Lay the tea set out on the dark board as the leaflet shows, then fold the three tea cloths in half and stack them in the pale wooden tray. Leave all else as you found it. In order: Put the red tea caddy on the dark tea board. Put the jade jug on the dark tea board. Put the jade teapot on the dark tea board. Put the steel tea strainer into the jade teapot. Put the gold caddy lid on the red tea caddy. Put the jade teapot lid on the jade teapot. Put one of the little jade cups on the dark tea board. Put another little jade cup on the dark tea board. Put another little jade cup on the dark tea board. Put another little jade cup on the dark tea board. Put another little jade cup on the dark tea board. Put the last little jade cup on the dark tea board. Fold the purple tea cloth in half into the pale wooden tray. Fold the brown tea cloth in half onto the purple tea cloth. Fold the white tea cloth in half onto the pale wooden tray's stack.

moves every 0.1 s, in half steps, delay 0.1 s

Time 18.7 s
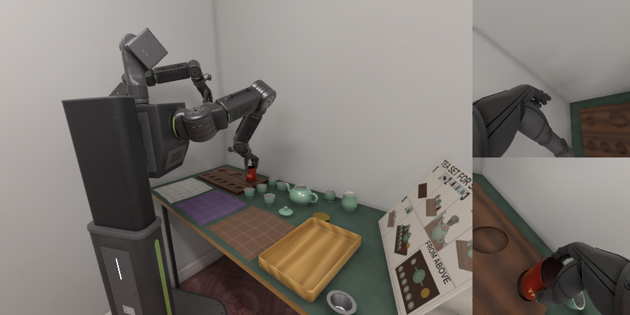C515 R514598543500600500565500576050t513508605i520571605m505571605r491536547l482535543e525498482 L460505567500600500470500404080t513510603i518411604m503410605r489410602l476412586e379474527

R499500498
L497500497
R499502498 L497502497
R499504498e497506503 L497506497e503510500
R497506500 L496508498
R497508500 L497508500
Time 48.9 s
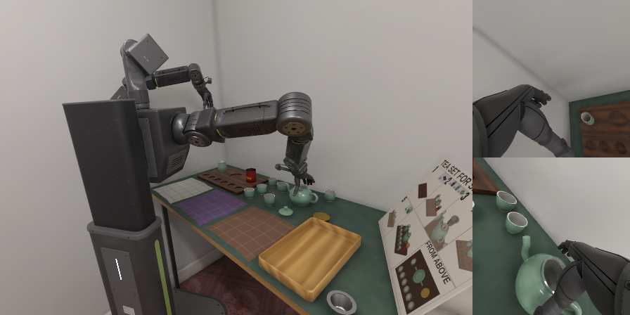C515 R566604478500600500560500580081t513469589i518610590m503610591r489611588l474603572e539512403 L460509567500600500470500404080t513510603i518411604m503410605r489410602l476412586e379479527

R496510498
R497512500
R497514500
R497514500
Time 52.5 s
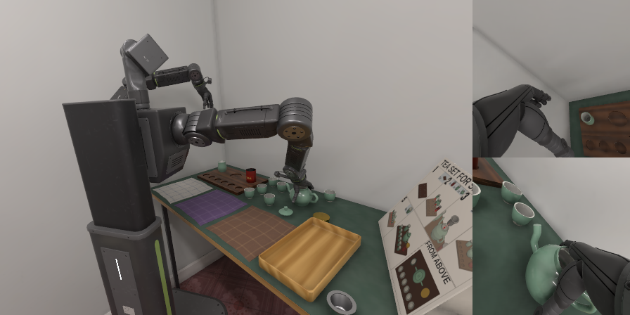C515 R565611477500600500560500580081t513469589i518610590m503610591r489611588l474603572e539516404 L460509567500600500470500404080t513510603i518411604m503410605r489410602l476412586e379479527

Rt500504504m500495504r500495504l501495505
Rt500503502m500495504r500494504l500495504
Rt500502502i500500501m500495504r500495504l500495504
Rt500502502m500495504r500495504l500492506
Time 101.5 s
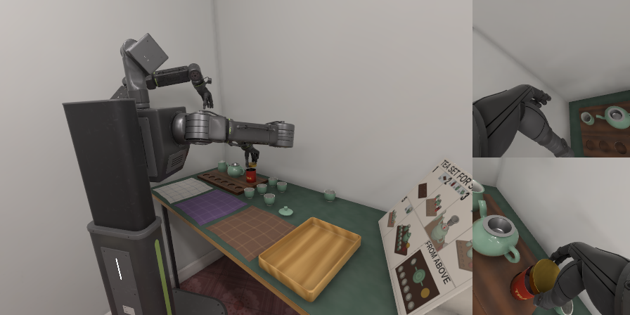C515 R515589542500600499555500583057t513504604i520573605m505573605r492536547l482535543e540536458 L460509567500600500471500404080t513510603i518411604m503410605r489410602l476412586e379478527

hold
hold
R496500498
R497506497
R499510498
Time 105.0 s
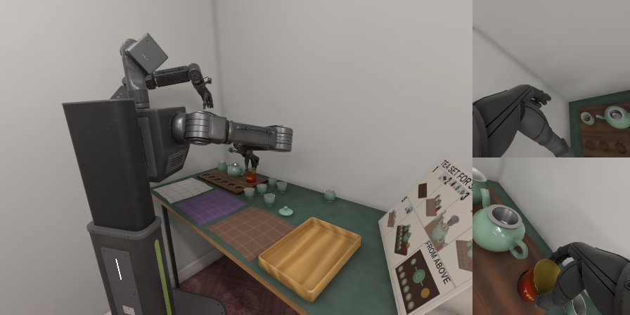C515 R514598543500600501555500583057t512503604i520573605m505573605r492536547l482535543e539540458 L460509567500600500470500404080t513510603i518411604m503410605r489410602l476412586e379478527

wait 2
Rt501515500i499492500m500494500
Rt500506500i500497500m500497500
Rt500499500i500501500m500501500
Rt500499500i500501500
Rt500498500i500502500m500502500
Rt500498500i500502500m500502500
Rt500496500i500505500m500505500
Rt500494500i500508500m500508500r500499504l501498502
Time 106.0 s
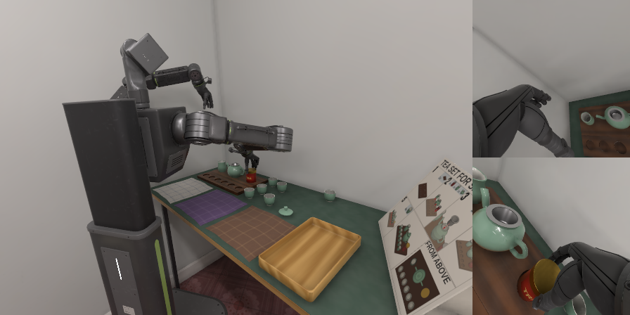C515 R514598543499600500555500583063t512500604i520576605m506576605r492536547l482535543e539540458 L460509567500600500470500404080t513510603i518411604m503410605r489410602l476412586e379478527

Rr500499503l500498505
Rr500498506l500499503
Rr500499504l500500502
Rr500499504l500500501
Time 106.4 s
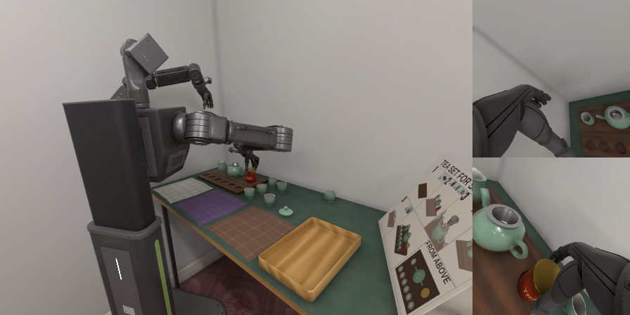C515 R514598543499600500555500583076t512494604i520583605m506583605r492534552l482533546e539540458 L460509567500600500470500404080t513510603i518411604m503410605r489410602l476412586e379478527

hold
Rl500500501
Rl500500501
Rl500500501
Rl500500501
Rl501500501
R499494498l501500502
R499486498
R499478498l500500501
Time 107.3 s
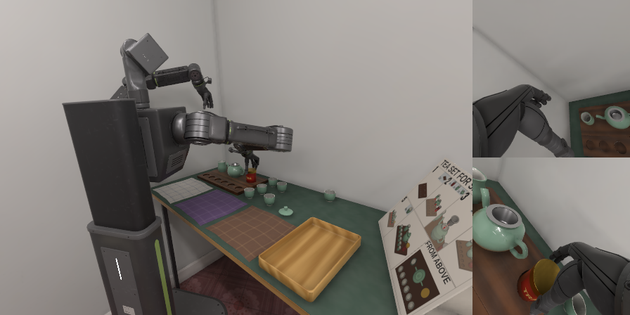C515 R514598543499600500555500583076t512494604i520583605m506583605r492533555l482533549e539540458 L460509567500600500470500404080t513510603i518411604m503410605r489410602l476412586e379478527

R496472498
R496468498
R496470498
R499474498
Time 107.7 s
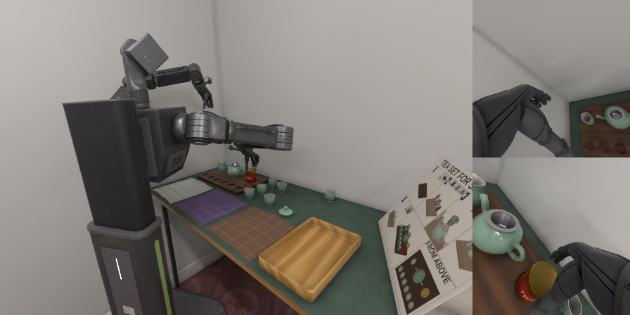C515 R514594543499600500555500583076t512494604i520583605m506583605r492533555l482533550e540539458 L460509567500600500470500404080t513510603i518411604m503410605r489410602l476412586e379478527

R499482498
hold
hold
hold
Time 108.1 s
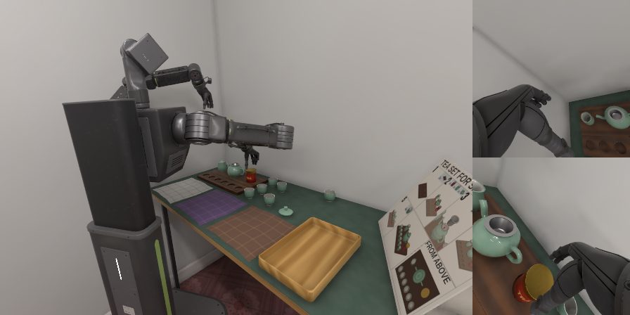C515 R514591543499600500555500583076t512494604i520583605m506583605r492533555l482533550e540538458 L460509567500600500470500404080t513510603i518411604m503410605r489410602l476412586e379478527

R503498487500502500500t501502500i500498500m500498500
R508498475500504500500t501508500i500493500m500492500
R520500455499508498500t500512500i500488500m500488500
R527500436499510498500t500511500i500488500m500488500
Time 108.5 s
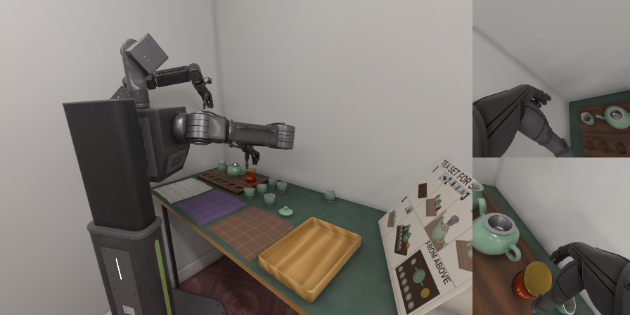C515 R516591540500600500557500582062t513502605i520576605m506576605r492533555l482533550e541537455 L460509567500600500470500404080t513510603i518411604m503410605r489410602l476412586e379478527

R538502414499512498500t500511500i500489500m500489500
R543504399500514500500t500503500i500499500m500498500
R547508391500516500500t500508500i499497500m500496500r500500499l500500499
R546510386499516498500t500503500i500497500m500497500r500500501l501500500
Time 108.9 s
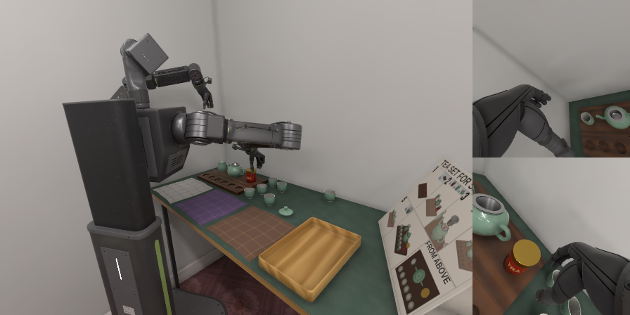C515 R522592526500600500562500578046t513510605i520568605m506568605r492533555l482533550e544535444 L460509567500600500470500404080t513510603i518411604m503410605r489410602l476412586e379478527

R542514385499518498500t500504500l501500500
R539516384497520500500t500504499i500497499m500497499r500501500
R539518384498522501500t500501500i500499500m500499500l499500500
R541518383498520501500l499500500
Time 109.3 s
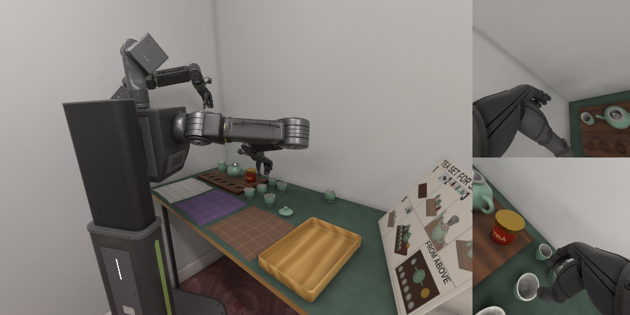C515 R529594507500600500570500571036t513515604i520564605m505564605r492534555l483533550e545530427 L460509567500600500470500404080t513510603i518411604m503410605r489410602l476412586e379478527

R541518383500518500500
R539516384500516500500m500501500r500500501
R538518383499516498500l501500500e472446414
R539518384497518500500e468450417
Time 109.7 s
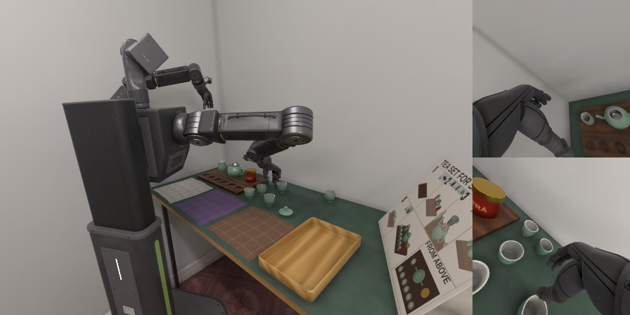C515 R536597488500600501577499563038t513514605i520564605m505564605r492534555l482533550e542521410 L460509567500600500470500404080t513510603i518411604m503410605r489410602l476412586e379478527

R538518386498518501500
R537518388500518500500
R532518398500516500500
R527520413
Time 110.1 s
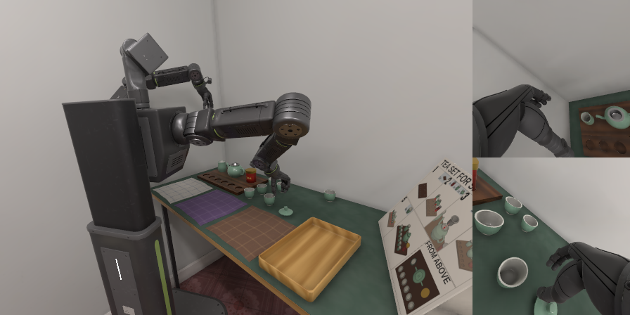C515 R542601469500600500583500555038t513514605i520564605m505565605r492534556l482533550e536513397 L460509567500600500470500404080t513510603i518411604m503410605r489410602l476412586e379478527

R518522433
R509522454
R502516475
R500506487499502498500
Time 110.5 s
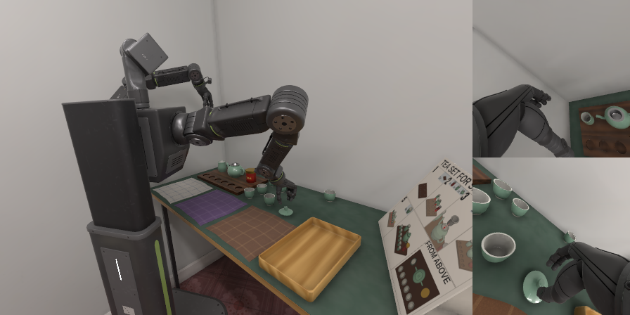C515 R545605458500600500585500553038t513514605i520564605m505565605r492534556l482533550e532508392 L460509567500600500470500404080t513510603i518411604m503410605r489410602l476412586e379478528

hold
R499498498
R499498498500500500500
hold
hold
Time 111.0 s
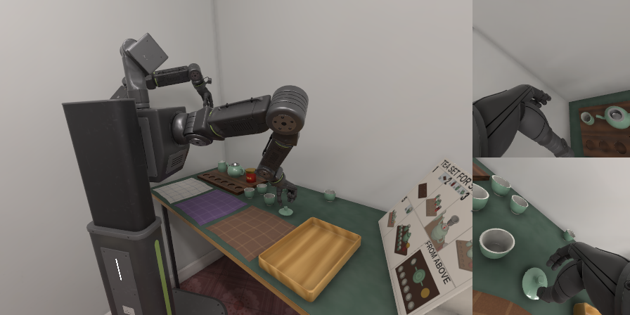C515 R545605457500600500585500552038t513514605i520564605m505565605r492534556l482533550e531508391 L460509567500600500470500404080t513510603i518411604m503410605r489410602l476412586e379478528

hold
R497502500
R497504500
R497508500
R499512498
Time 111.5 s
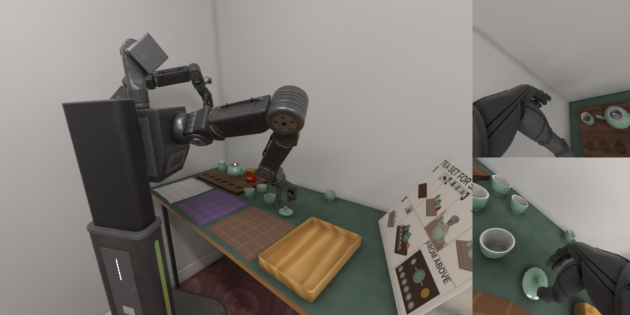C515 R545606457500600500585500552038t513514605i520564605m505565605r492534556l482533550e532509392 L460509567500600500470500404080t513510603i518411604m503410605r489410602l476412586e379478528

R499518498
R497520500
R497520500
R499518498
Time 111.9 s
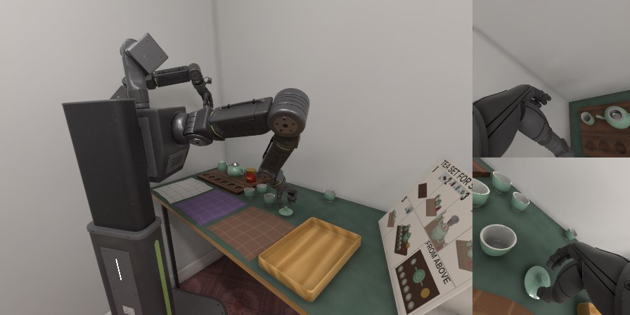C515 R545609457500600500585500552038t513514605i520564605m505565605r492534556l482533550e533511394 L460509567500600500470500404080t513510603i518411604m503410605r489410602l476412586e379478528

R499514498
R497508500
R499504498
hold
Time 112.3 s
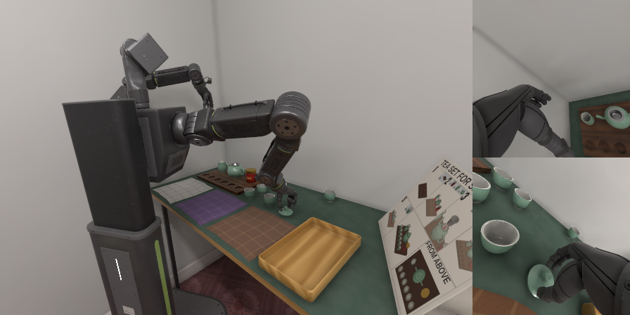C515 R545611457500600500585500552038t513514605i520564605m505565605r492534556l482533550e534512395 L460509567500600500470500404080t513510603i518411604m503410605r489410602l476412586e379478527

hold
hold
Rt500505500i500495500m500495500
hold
Rt500505500i500494500m500495500
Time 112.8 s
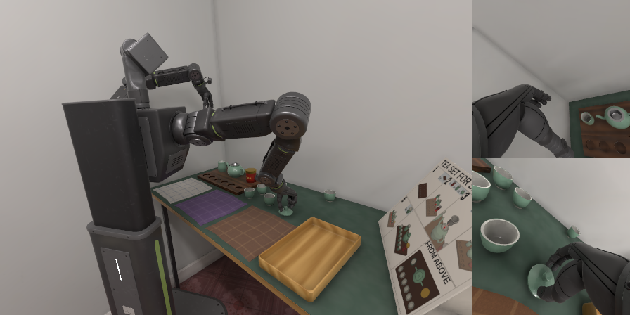C515 R545612457500600500585500552033t513516605i520562606m505563605r492534556l482533550e534512395 L460509567500600500470500404080t513510603i518411604m503410605r489410602l476412586e379478528

Rt500505500i500494500m500495500
Rt500504500i500494500m500495500
Rt500505500i500494500m500495500
Rt500505500i500494500m500495500
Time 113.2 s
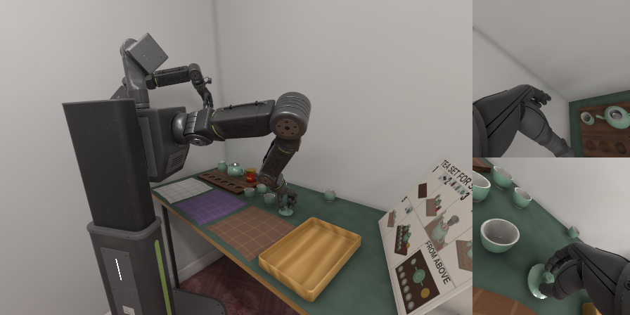C515 R545612457500600500585500552021t513522605i520554606m505556605r492534556l482533550e534512395 L460509567500600500470500404080t513510603i518411604m503410605r489410602l476412586e379478527

Rt500505500i500494500m500495500
Rt500505500i500494500m500495500
Rt500505500i500494500m500495500
Rt500500499i500499499m500495500
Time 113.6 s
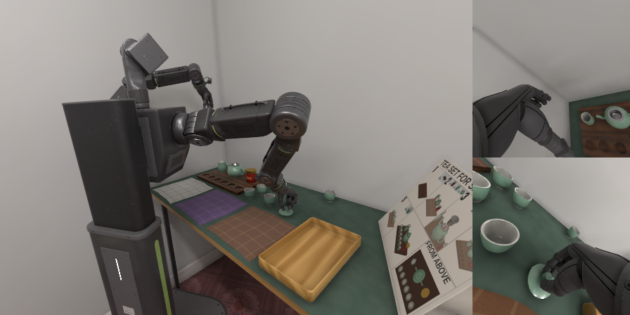C515 R545611457500600500585500552011t513526605i521549606m505550605r492534556l482533550e534512395 L460509567500600500470500404080t513510603i518411604m503410605r489410602l476412586e379478528

Rt500503499i499496499m500499500
Rt500509497i499495498m500498498r500500499
Rt501514496i498493498m499497498r500500497l500500498
Rt501512497i499494498
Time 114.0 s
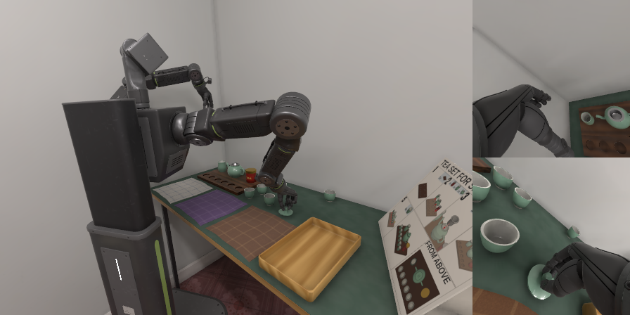C515 R545611457500600500585500552009t512527605i521547606m506549605r492534555l482533550e534512395 L460509567500600500470500404080t513510603i518411604m503410605r489410602l476412586e379478528

Rt502510497
Rm500496498r500500498l501500498
Ri498494498r500500498
hold
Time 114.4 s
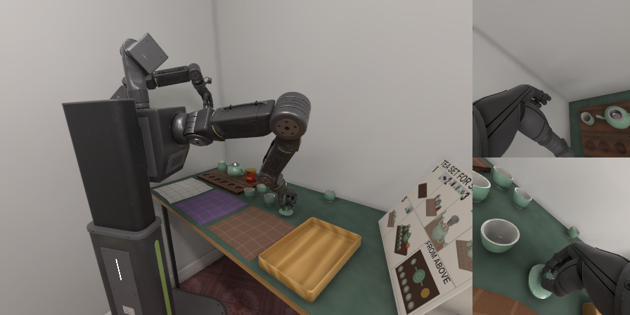C515 R545611457500600500585500552008t512528604i521547606m505549605r492534552l483533547e534512395 L460509567500600500470500404080t513510603i518411604m503410605r489410602l476412586e379478528

Rr500500498l500500498
R497496500
R497486500
R497472500t502510497r500500498l500501498
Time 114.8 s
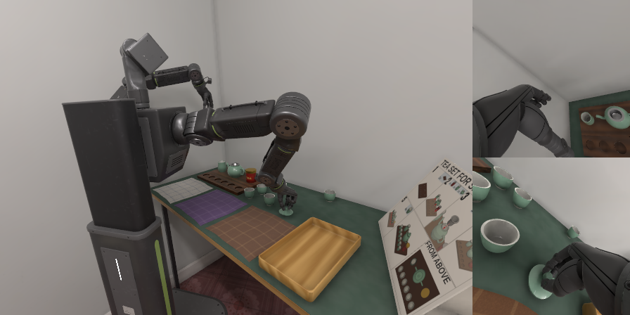C515 R545611457500600500585500552008t512528604i521547606m505549605r492534550l483533545e534512395 L460509567500600500470500404080t513510603i518411604m503410605r489410602l476412586e379478528

R500452503
R500434510r500501498
R501428536500498500500l500501499
R498434564501496502500
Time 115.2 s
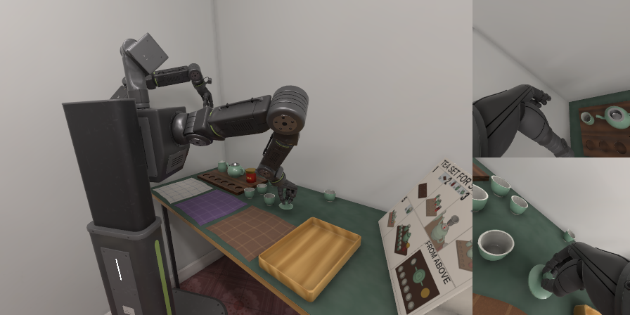C515 R545603458500600500585500552008t512528604i521547606m505549605r492534548l482534543e532508392 L460509567500600500470500404080t513510603i518411604m503410605r489410602l476412586e379478528

R496450592501494502500
R493468607500494500500t502511497i498493497m500495498r499501499
R494478614500494500500
R491482617502494499500t502512497
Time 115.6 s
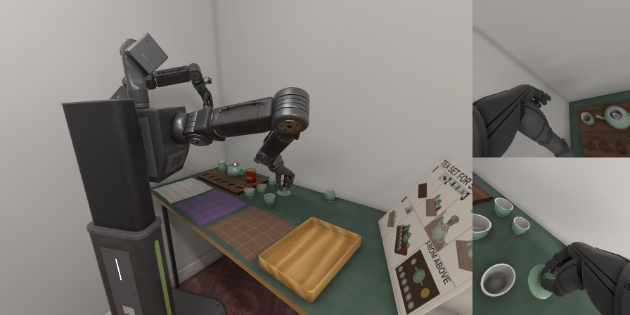C515 R545596473500600499584501554008t512528604i520547606m505549605r492535547l482535543e535509396 L460509567500600500471500404080t513510603i518411604m503410605r489410602l476412586e379478528

R486482615502494499500
R479480616502492499500
R472480614502490499500t502512496i498492497
R464480613500488500500
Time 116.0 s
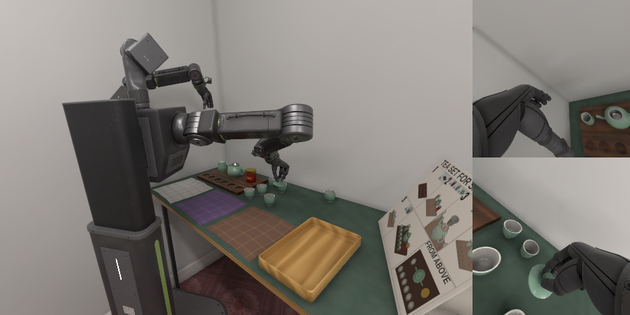C515 R544593493500600499582501558008t513528605i520547606m505549605r491536547l482535543e542519409 L460509567500600500470500404080t513510603i518411604m503410605r489410602l476412586e379478527

R456478610500482500500
R448478606502476499500
R438478601502472499500
R430478594503470500500e499530589
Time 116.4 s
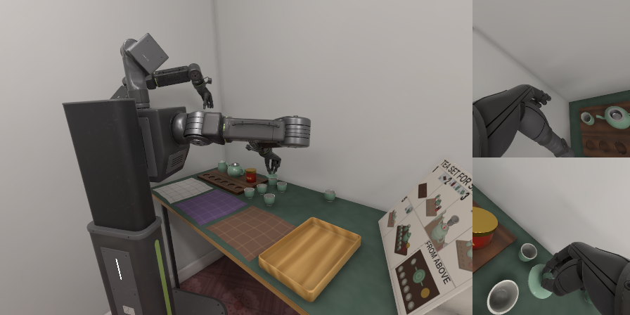C515 R537590512500600499575501566007t513528605i520547606m505549605r491536547l482535543e545528424 L460509567500600500471500404080t513510603i518411604m503410605r489410602l476412586e379478527

R425478591503470500500
R424476589502470499500
R421480589502472499500
R419482588500474500500
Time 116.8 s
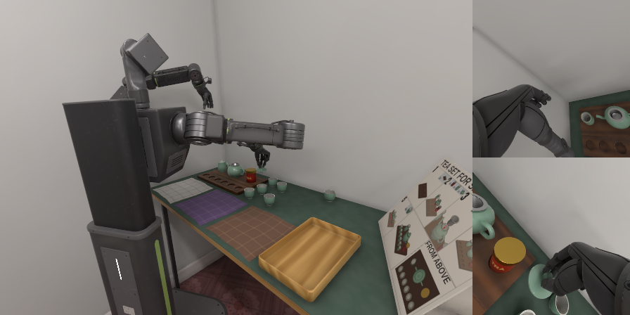C515 R526587528500600499562500578007t513528605i520547606m505549605r491536547l482535543e545534439 L460509567500600500471500404080t513510603i518411604m503410605r489410602l476412586e379478527

R419486588501478502500
R419490588503482500500e467514601
R418494589503484500500e463494603
R418496589502486499500e459480604
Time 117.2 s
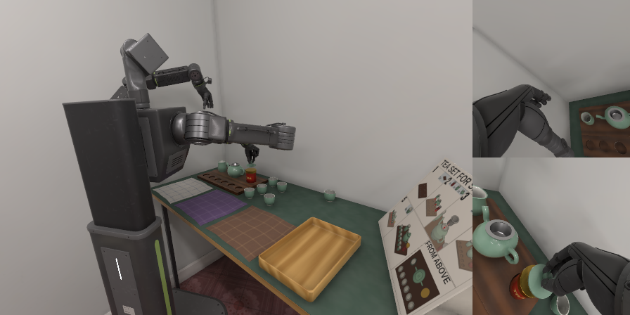C515 R513585543500600499552501585007t513528605i520547606m505549605r491536547l482535543e541537456 L460509567500600500471500404080t513510603i518411604m503410605r489410602l476412586e379478527

R418496589502486499500e451482603
R420496585502486499500
R427496578502488499500
R437498568501488502500
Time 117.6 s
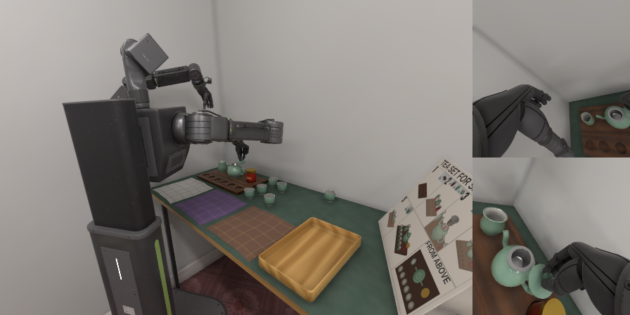C515 R500585559500600499545501589007t513528605i520547606m505549605r491536547l482535543e534535473 L460509567500600500471500404080t513510603i518411604m503410605r489410602l476412586e379478527

R450498552
R463498536503494500500
R478498521
hold
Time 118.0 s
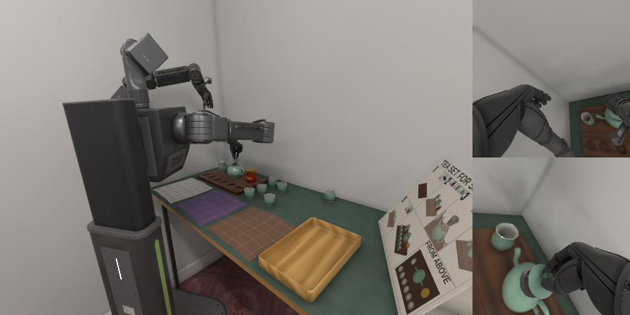C515 R492585568500600500541501591007t513528605i520547606m505549605r491536547l482535543e526536483 L459509567500600500470500404080t513510603i518411604m503410605r489410602l476412586e379478527

hold
hold
hold
R499502498
R499506498t502513496m500494497
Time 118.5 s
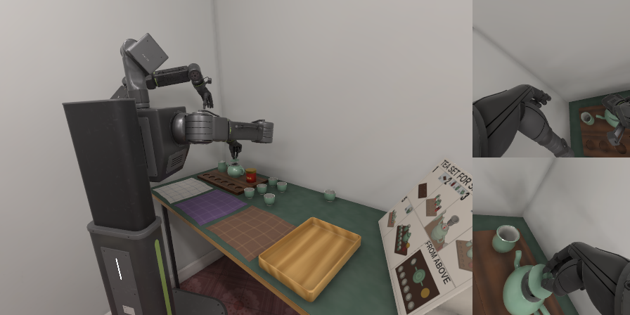C515 R492585569500600500540500592007t513528605i520547606m505549605r491536547l482535543e525536484 L460509567500600500470500404080t513510603i518411604m503410605r489410602l476412586e379478527

R499510498
R497512497
R497512497
R497512497
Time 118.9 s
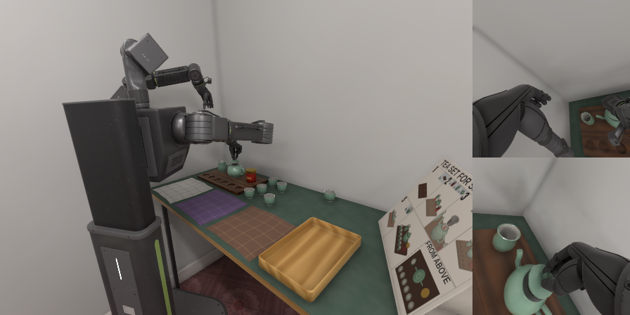C515 R492587569500600500540500592007t513528605i520547606m505549605r491536547l482535543e525537484 L459509567500600500470500404080t513510603i518411604m503410605r489410602l476412586e379478527

R499512498
hold
R499506498
R499504498
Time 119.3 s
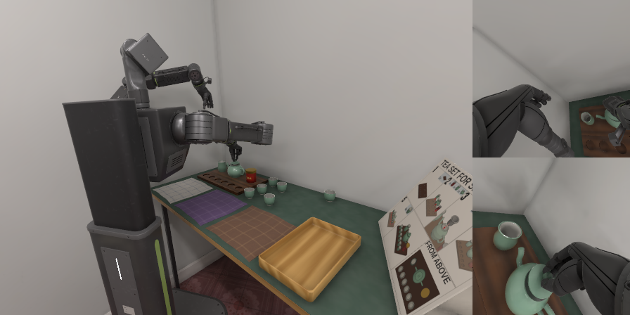C515 R492589569500600500540500592007t513528605i520547606m505549605r491536547l482535543e525538484 L459509567500600500470500404080t513510603i518411604m503410605r489410602l476412586e379478527

R499504498
R499504498
R497504497
R497504497
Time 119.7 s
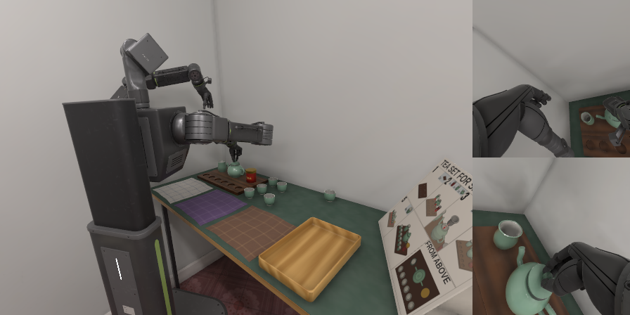C515 R492590569500600500540500592007t513528605i520547606m505549605r491536547l482535543e525539484 L459509567500600500470500404080t513510603i518411604m503410605r489410602l476412586e379478527

R499504498
R499504498
R499504498
R499504498
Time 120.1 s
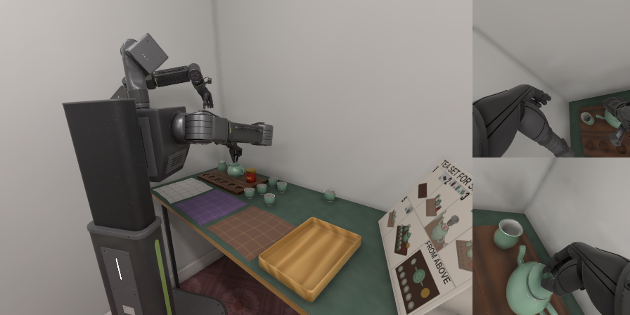C515 R492591568500600500540500592007t513528605i520547606m505549605r491536547l482535543e525539484 L459509567500600500470500404080t513510603i518411604m503410605r489410602l476412586e379478527

R499506498
R499498498
hold
hold
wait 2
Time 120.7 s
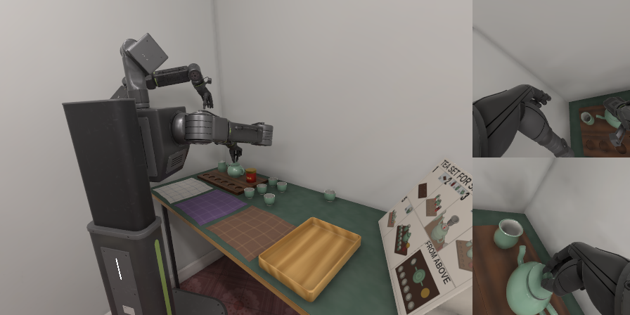C515 R492591569500600500540500592007t513528605i520547606m505549605r491536547l482535543e525539484 L460509567500600500470500404080t513510603i518411604m503410605r489410602l476412586e379478527

hold
Rt501507498i499496499m500497499
Rt500501500i500499500m500499500
Rt500499500i500501500m500501500
Rt500499500i500501500m500502500
Rt500498500i500502500m500502500
Rt500497500i500503500m500503500
Rt500493500i500511499m500508500r500499502l500499502
Rt500493499i499511499m500509500r500498505l500499504
